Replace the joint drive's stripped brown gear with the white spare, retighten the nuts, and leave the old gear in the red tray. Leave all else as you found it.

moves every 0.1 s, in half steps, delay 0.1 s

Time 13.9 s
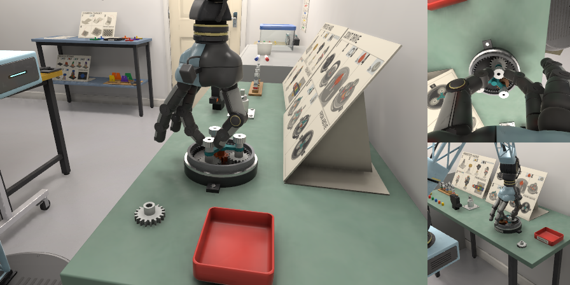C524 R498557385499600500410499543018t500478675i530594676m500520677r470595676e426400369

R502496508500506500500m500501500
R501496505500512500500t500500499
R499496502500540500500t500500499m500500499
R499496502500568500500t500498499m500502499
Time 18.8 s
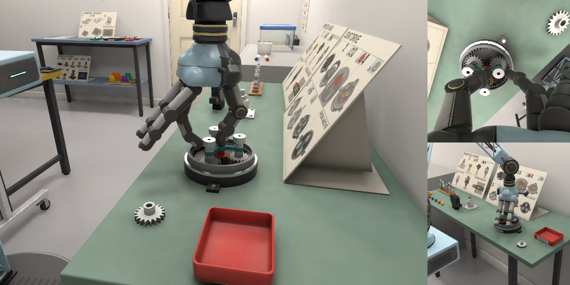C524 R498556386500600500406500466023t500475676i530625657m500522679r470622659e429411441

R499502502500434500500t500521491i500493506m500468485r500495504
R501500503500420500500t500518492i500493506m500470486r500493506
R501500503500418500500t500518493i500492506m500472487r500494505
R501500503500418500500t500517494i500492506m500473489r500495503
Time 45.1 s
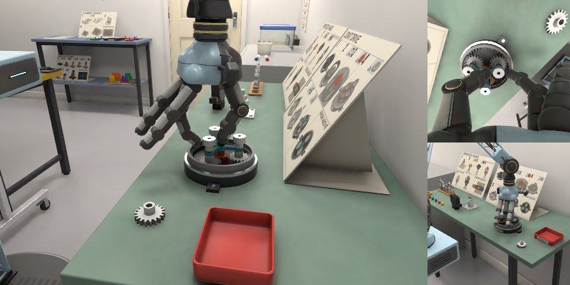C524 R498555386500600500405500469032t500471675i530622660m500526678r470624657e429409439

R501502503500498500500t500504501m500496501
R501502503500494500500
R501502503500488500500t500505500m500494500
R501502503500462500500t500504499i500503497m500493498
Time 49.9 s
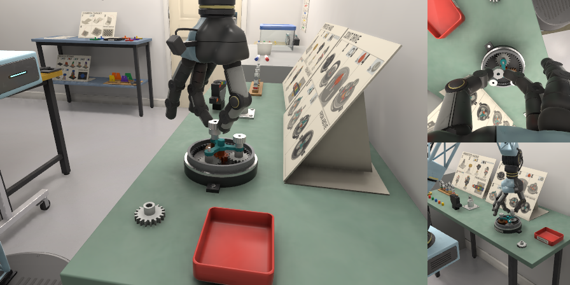C524 R501546382499600500441499581018t500477675i530595676m500519677r470594676e422397372

R521504480498576499500
R519504479497576501500
R518504481499576502500
R518504481500576500500
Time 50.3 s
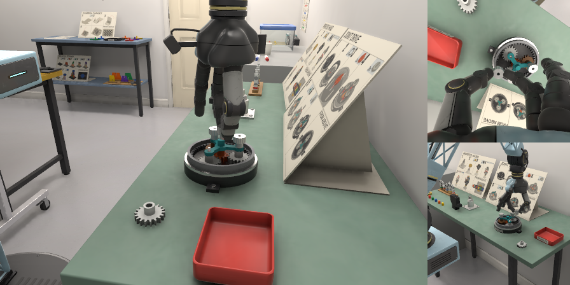C524 R505547377499600500495500600018t500477675i530595676m500519677r470594676e424398376

R519504479498578499500
R521502480498578499500
R518502481498576499500
R519504479500576500500
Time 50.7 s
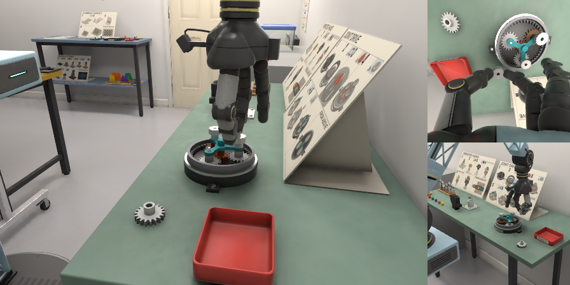C524 R509547373500600500544500590018t500477675i530595676m500519677r470594676e427399379

R519504479500576500500
R518504481499576502500
R518504481497578501500
R521508480498578499500
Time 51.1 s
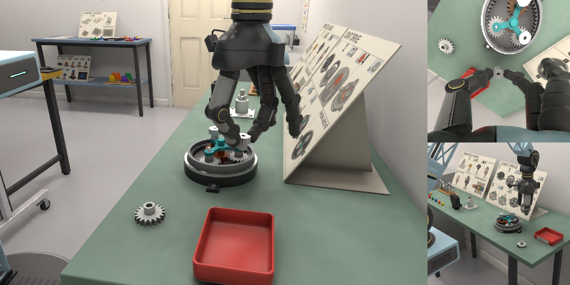C524 R513547368500600501586500552018t500477675i530595676m500519677r470594676e430400383

R523514476498572499500
R525538473500556500500
R525564473500536500500
R519576479500518500500
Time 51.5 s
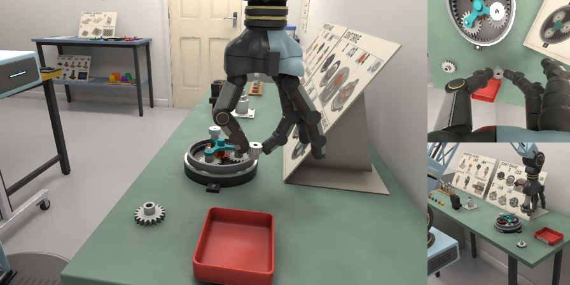C524 R518553362500600501600500499018t500477675i530595676m500519677r470594676e439407386

R512572488
R505558496
R502546501
R499532502
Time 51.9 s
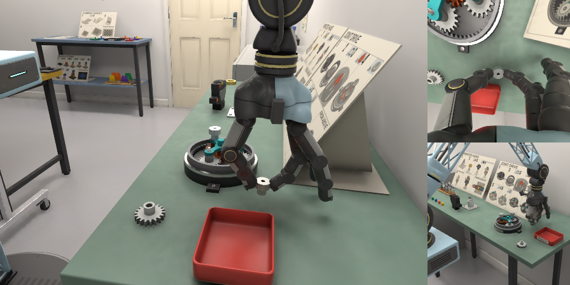C524 R521567359499600501600501495018t500477675i530595676m500519677r470594676e446414384

R499518502
R499510502
hold
hold
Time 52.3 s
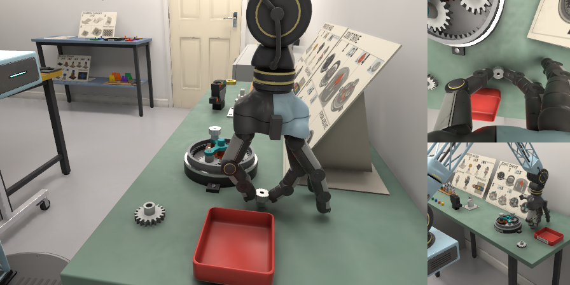C524 R521570359500600500600500495018t500477675i530595676m500519677r470594676e447416384

Rt500516494m500477490
R501500503t500505498m500492497
Rt500499500m500500501
Rm500501500
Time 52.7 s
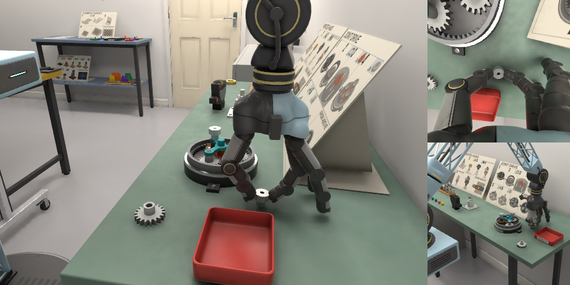C524 R521570359500600500600500495021t500476675i530595676m500520678r470594676e447415384

Rt500499500
Rt500499500m500500499
Rt500497500m500502499
Rt500494500i500510495m500506500r500510495
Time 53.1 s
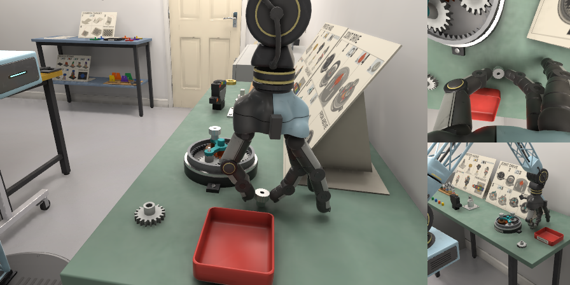C524 R521570359500600500600500495024t500475675i530595676m500522678r470594676e447415384

Rt500493500i500519489m500507500r500519489
R499500502t500496500i500520488m500505500r500520488
R499490502t500499500i500519487m500502500r500519487e494494487
R500476504500504500500i500513491r500513490
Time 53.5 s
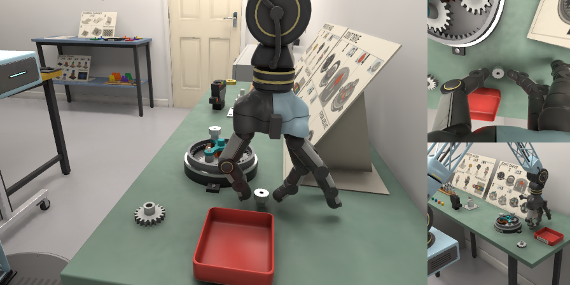C524 R521569359500600500600500495036t500469675i530615664m500528678r470615664e446415385

R499460513500520500500i500508494r500508494
R496452523500540500500i500504496r500505496
R491456534497560501500
R491464543499574502500i500504496
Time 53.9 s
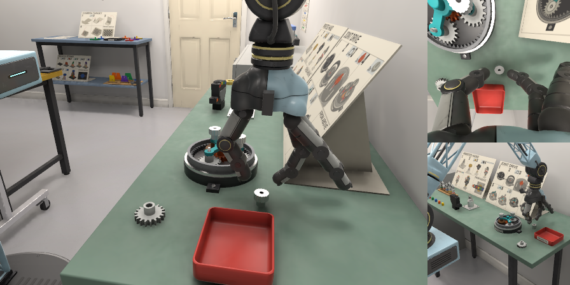C524 R520559363501600500595499468035t500469675i530620661m500528678r470624658e442410392

R489470547499580502500i500503497
R491470543499580502500i500503497
R490470545499580502500i500503497
R490472545499580502500i500503497
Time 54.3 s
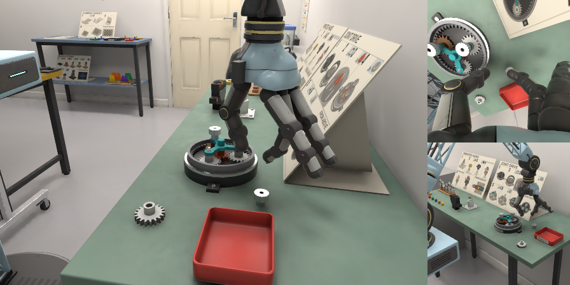C524 R518552373500600501560500420035t500469675i530619662m500528678r470624657e437406405

R491476543497580501500i500506494
R490478541497580501500
R492486537500580500500
R493492531500578500500
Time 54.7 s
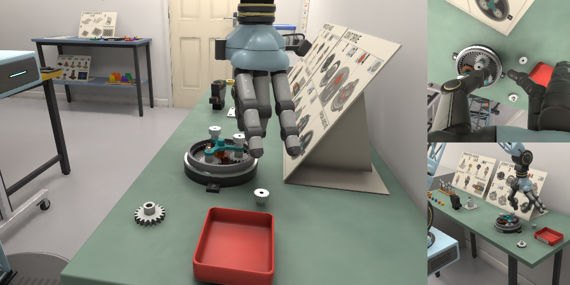C524 R516548380500600500512500401035t500469675i530619662m500528678r470624657e434405414

R494498526499578502500
R494500526499580502500
R495502525497580501500i500503497
R495504525497580501500
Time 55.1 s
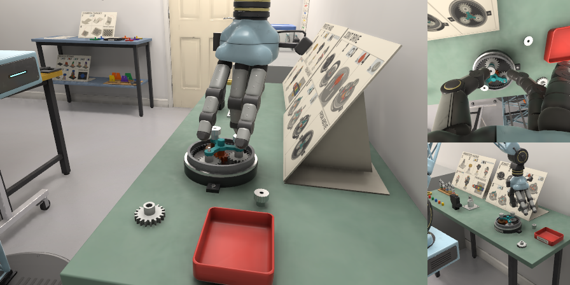C524 R514547386500600500448500415035t500469675i530619662m500528678r470624657e432406427

R495504527498580499500i500506495
R495504525500578500500
R495512520500564500500
R498524515499546502500
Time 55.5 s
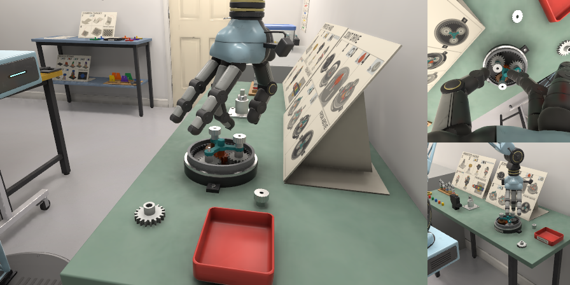C524 R513548391500600500411500455035t500469675i530624658m500528678r470624657e431410436

R499536509499524502500e520522505
R500542504500508500500
R499536502
R500524500
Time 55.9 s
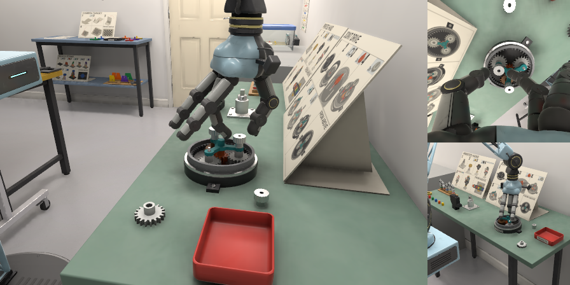C524 R513555392500600500406500465035t500469675i530624657m500528678r470624657e435415440

R499512502
hold
hold
R501502503
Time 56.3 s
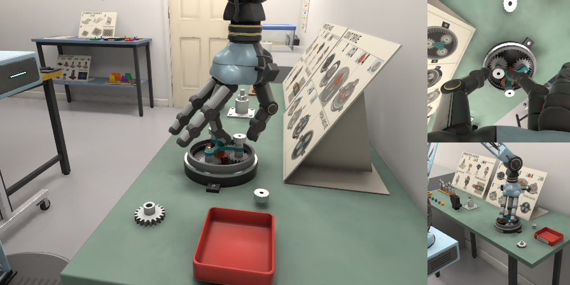C524 R513556392500600500406500465035t500469675i530625657m500528678r470624657e435415439

Rm500499500
Rt500504500m500496500
R499502502500498500500t500508500m500492500
R499502502500496500500t500509500m500496500
R501502503500488500500t500504500m500496500
R502502501500462500500t500499500m500500501
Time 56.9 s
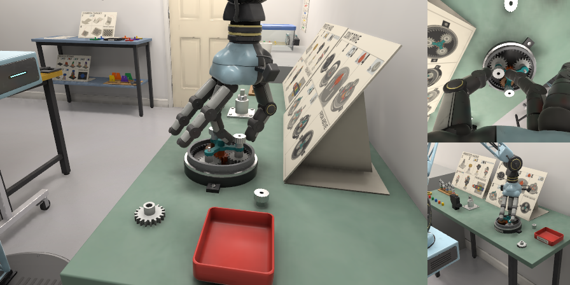C524 R513556392500600500407500463024t500475675i530625657m500523678r470624657e436415439

R500502500500434500500t500513495i500498502m500478491r500497503
R500502500500420500500t500528487i500495504m500457476r500493506
R501500503500418500500t500539479i500491508m500445462
R502500504500418500500i500492507r500492506
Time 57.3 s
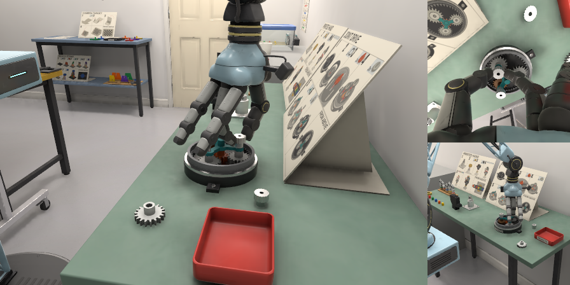C524 R513557391500600500435500424018t500478675i530621660m500519677r470620661e435411431

R501500503500418500500i500492506r500492506
R501498503501418498500i500492506r500492506
R501498503503420499500i500494504m500446463r500492505
R502498504502420501500i500498501r500492505
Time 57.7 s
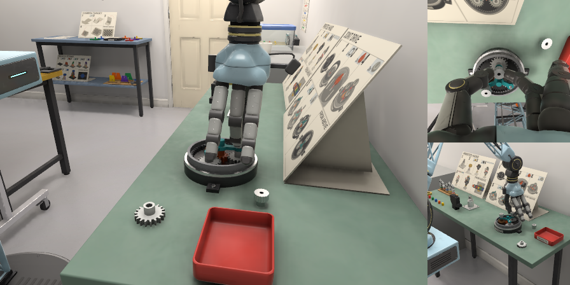C524 R513557391501600499491500400017t500479674i530609670m500520677r470611668e435408422

R502498504502418501500r500492505
R501498505503418499500r500492505
R501498505503418499500
R501498505500418500500
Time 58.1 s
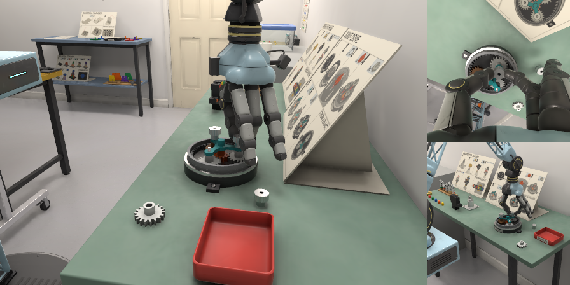C524 R513557391500600500549500413017t500479674i530603673m500520677r470602673e435406413

R501498505500418500500
R501498505502420501500
R503498506502420501500
R503498506502418501500
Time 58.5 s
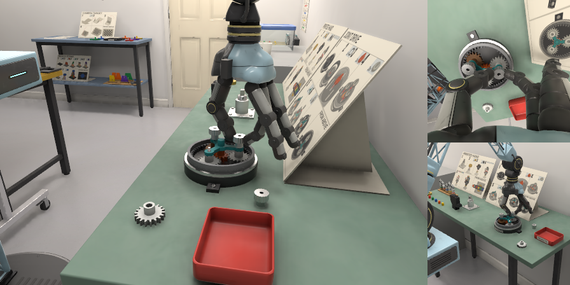C524 R513557391500600500590500456017t500479674i530603673m500520677r470600675e435404406

R500498507502418501500
R500498507502418501500e496494447
R502498508502418501500
R502498508502418501500
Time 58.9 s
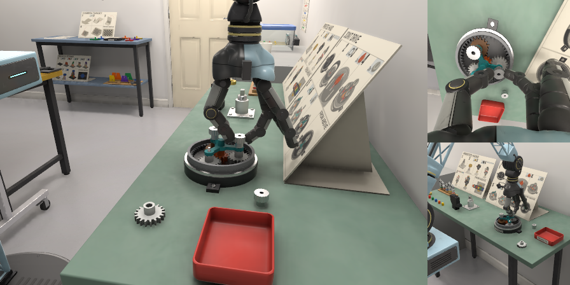C524 R513557391500600500599500516017t500479674i530603673m500520677r470600675e435404398

R500498507502418501500
R500498507502418501500
R500498507500418500500
R500496507500420500500t500536480i500505497m500447464r500499500
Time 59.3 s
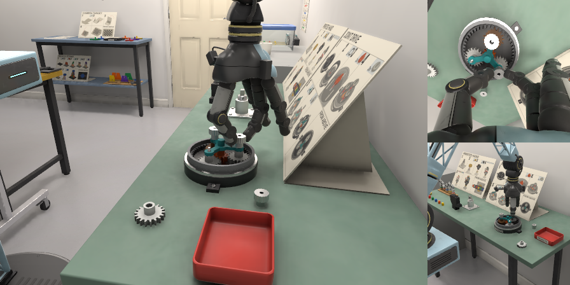C524 R513557391500600500572500570017t500479674i530603673m500519677r470600675e435404390

R499496509500420500500
R500498507502418501500
R500496507502418501500m500448465r500498501
R500496507500418500500
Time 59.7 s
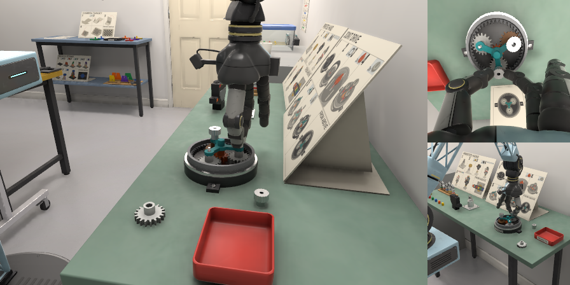C524 R513557391500600500519500598017t500478674i530607671m500519677r470598675e435405381

R500496507500418500500
R500496507500418500500
R500496507500418500500
R500496507500418500500
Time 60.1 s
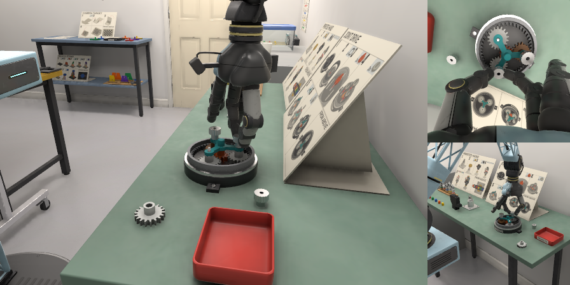C524 R513557391500600500459500591017t500478674i530608671m500519677r470597676e435407373

R500496507500420500500
R500496507500420500500
R501496505501424498500e488504449
R501496505501452498500
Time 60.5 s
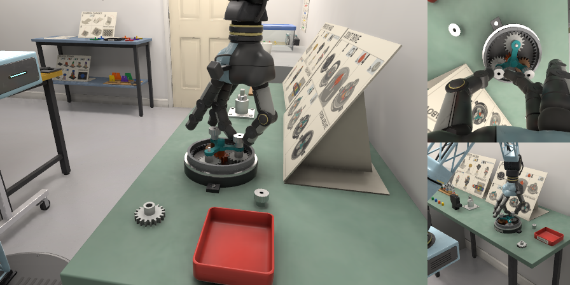C524 R513557391499600499419500559017t500479674i530608671m500519677r470597676e436409367

hold
R501496505500498500500t500535481m500448466r500499500
hold
hold
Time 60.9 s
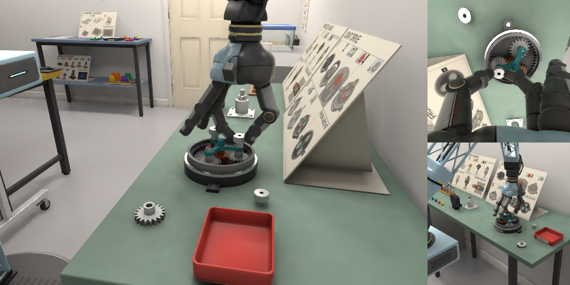C524 R513557391500600500408500539017t500479674i530608671m500520677r470596676e436409365

R501494505t500527487m500458477r500499500
R501494505500504500500t500510497m500484495r500500501
R501492505500506500500t500499500m500499500r500501500
R501490505500514500500m500500499
R500492504500540500500t500499500m500500499
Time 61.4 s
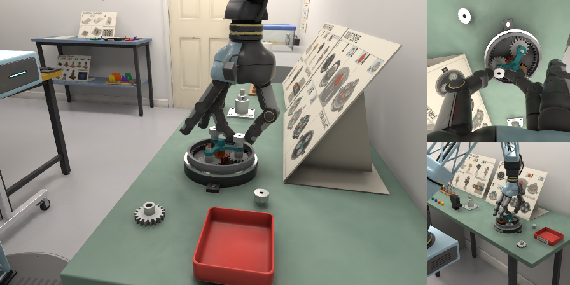C524 R513556391500600500409500541021t500477675i530608671m500522679r470596676e435408365

R498496503500568500500
R499500502499580502500t500497500m500502500
R499502502499582502500t500496500
R499504502499582502500
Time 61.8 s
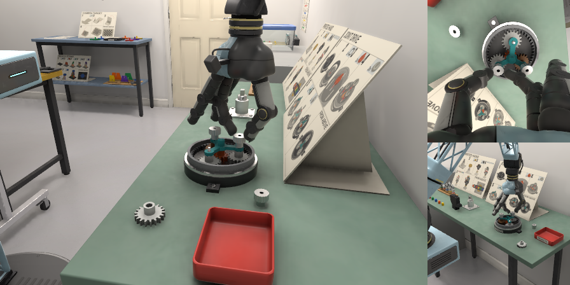C524 R513554392500600500439499579023t500476675i530608671m500522678r470596676e434406373

R499504502497582501500t500498500i500501499m500502500r500502499
R499502502497582501500i500508494m500502500r500515492
R501502503500582500500t500499500i500511492m500502500r500520487
R499504502500582500500t500498501i500511492r500520487
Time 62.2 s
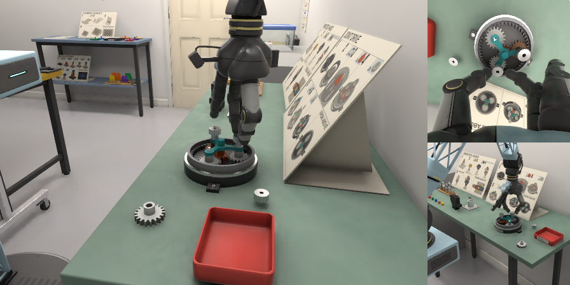C524 R513554392500600500496500600028t500473675i530608670m500525678r470604672e434404381

R499504502499582502500i500507495m500502501r500515489
R501502503499580502500i500509492r500510492
R501502503500580500500i500505495m500501500
R499502502498582499500i500507494r500503497
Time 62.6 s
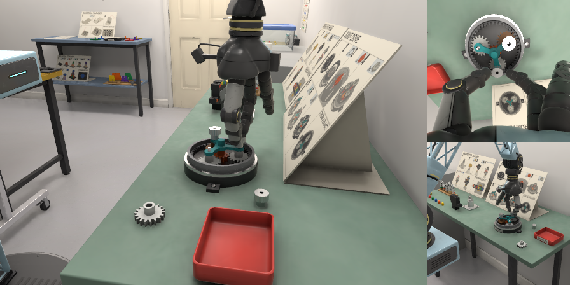C524 R513555392500600501553500585031t500472676i530620661m500527678r470622660e434403388

R499502502497582501500r500504496
R501502503499580502500
R501502503500580500500
R499502502498582499500r500505496
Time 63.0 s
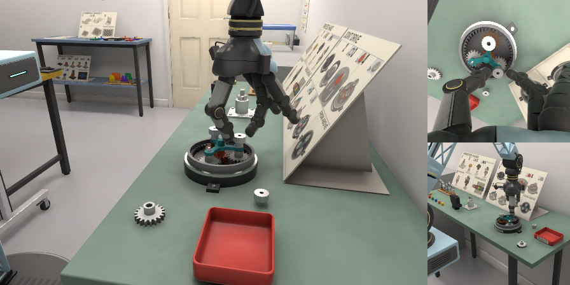C524 R513555392500600501592500539031t500472676i530625657m500526678r470621660e434403396

R499502502497582501500
R501504503499580502500r500503497
R501504503500580500500
R499502502498582499500
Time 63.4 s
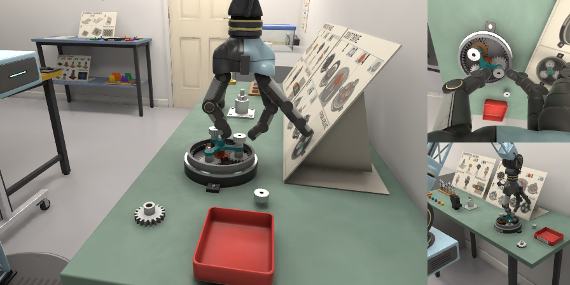C524 R513555392500600501598500479031t500472676i530625657m500526678r470625657e434403404

R499502502498582499500
R501502503500580500500
R501502503499580502500
R499502502499582502500
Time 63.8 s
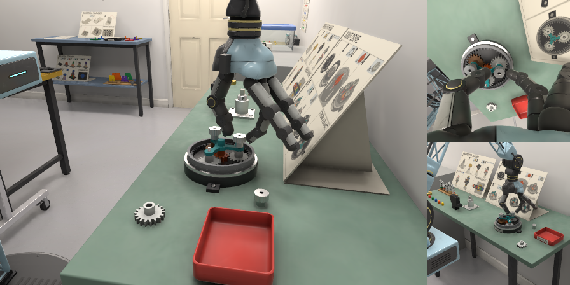C524 R513554391501600501568500427031t500472676i530625657m500526678r470625657e434404412

R501504503497582501500
R500504500498580499500
R501502503498580499500
R499502502498582499500
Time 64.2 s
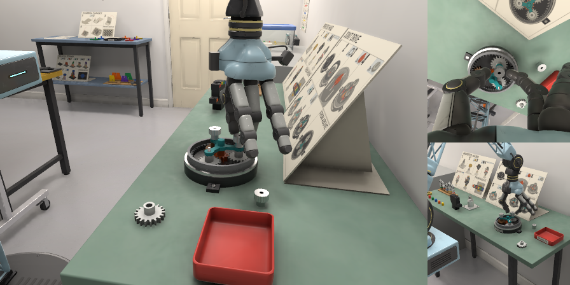C524 R513555391500600500514500401031t500472676i530625657m500526678r470625657e434406420

R501502503499582502500
R501502503499580502500
R501502503498580499500
R499502502498582499500e504514528
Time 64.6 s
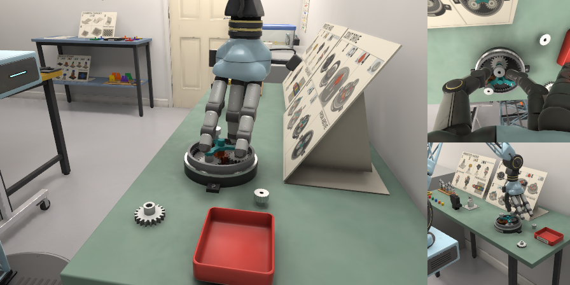C524 R513554391500600500455500411031t500472676i530625657m500526678r470625657e434409428

R499504502497582501500
R501510503499580502500
R501514503500574500500
R500510500498548499500
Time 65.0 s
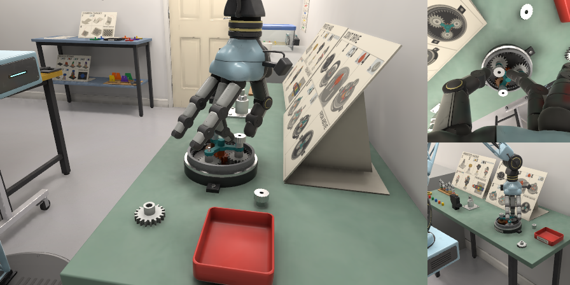C524 R513555392500600500412500452031t500472676i530625657m500526678r470625657e435414438

hold
hold
hold
Rt500502500m500499500
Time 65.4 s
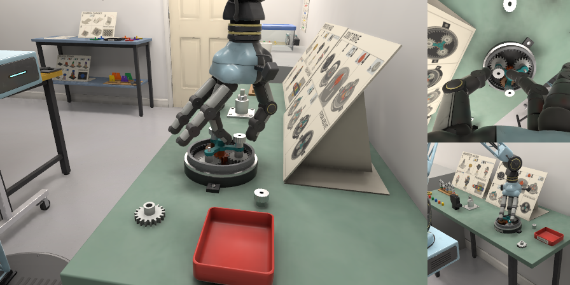C524 R513556392500600500406500465031t500472676i530625657m500526678r470625657e435414439

R501502503500498500500t500505500m500496500
R501502503500496500500
R501502503500488500500t500505500m500496500
R501502503500462500500t500501500m500499500
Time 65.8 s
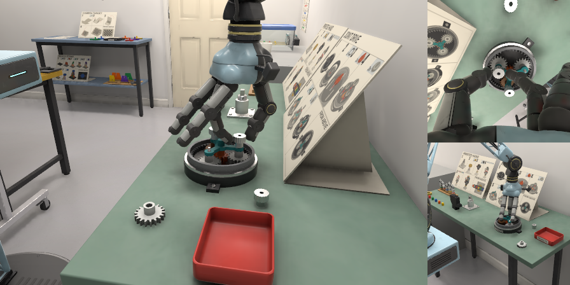C524 R513556392500600500407500463025t500475676i530625657m500523678r470625657e435414438

R500502500500434500500t500510496i500498502m500484494r500497503
R499502502502420501500t500524489i500495504m500464482r500493506
R501500503502418501500t500534482i500491507m500450469r500493506
R501500503500418500500t500532483i500492507m500454472r500492506
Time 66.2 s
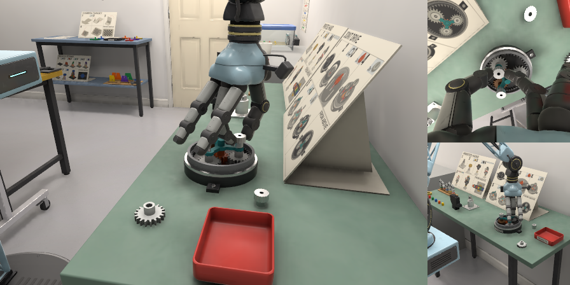C524 R513556391500600500435500424019t500478675i530621660m500520677r470621660e435410430

R501500503500418500500t500532484i500492506r500492506
R501498503500418500500t500531485i500492506m500454473r500492506
R501498503502418501500t500530485i500492505r500492505
R501498503503418499500i500492505m500455474r500492505
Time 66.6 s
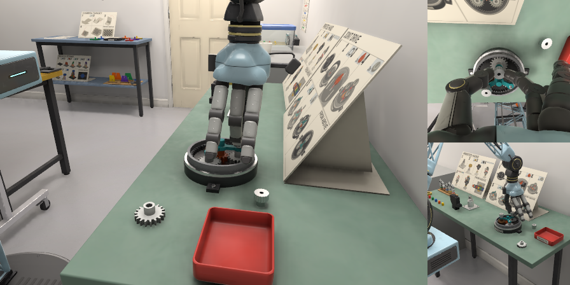C524 R513556391500600499491499400018t500479674i530612667m500520677r470612667e435407422

R502498504503420499500i500492505r500492505
R502498504503420499500t500529486i500492505r500492505
R502498504502418501500i500493504m500456475r500492504
R501498505502418501500i500496502
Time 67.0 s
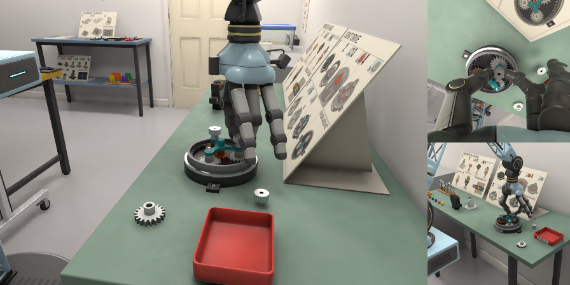C524 R513556391500600500549500413018t500479674i530602673m500520677r470602673e435405413

R501498505501418498500r500496502
R501498505503418499500i500498501r500496502
R503498506502420501500
R503498506502420501500
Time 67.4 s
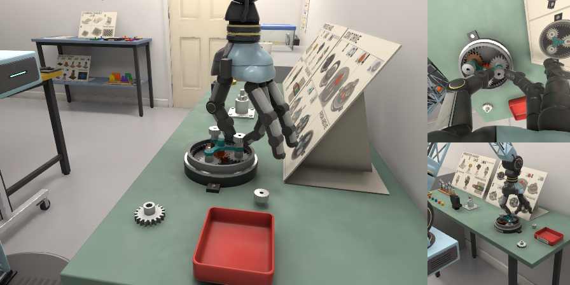C524 R513556391501600500590500457018t500479675i530599675m500520677r470596676e435404405

R502498508502418501500t500528486i500498500m500457476
R502498508502418501500
R502498508500418500500e494496450
R500498507500418500500t500528487i500498501m500458477
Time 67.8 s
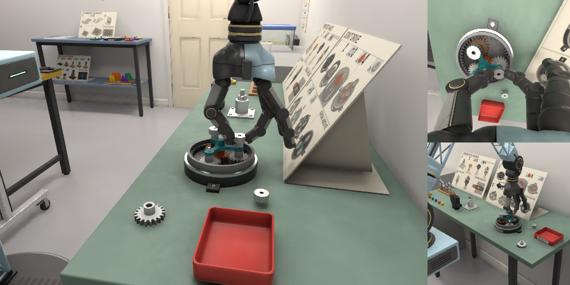C524 R513556391500600500599500516018t500478675i530596675m500520677r470595676e435404397

R500498507502418501500
R500498507502418501500
R500498507502418501500m500460478
R499498509500420500500t500528487m500461479
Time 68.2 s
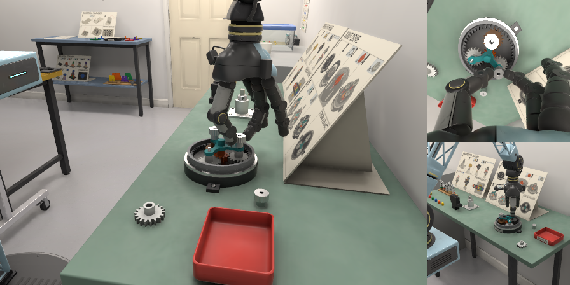C524 R513556391500600500572500570018t500478675i530595676m500519677r470595676e435404389

R500498507500420500500t500527488m500462480
R500498507500418500500t500526488m500463481
R500498507502418501500m500464481
R499498506502418501500t500525488m500465482
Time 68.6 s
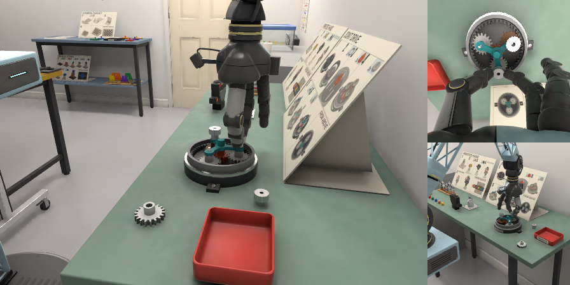C524 R513556391500600500519500598018t500478675i530594676m500519677r470595676e435405381

R499498506500418500500t500524489m500467483
R500498507500418500500m500467484
R500496507500418500500t500523490m500468484
R501496505500420500500
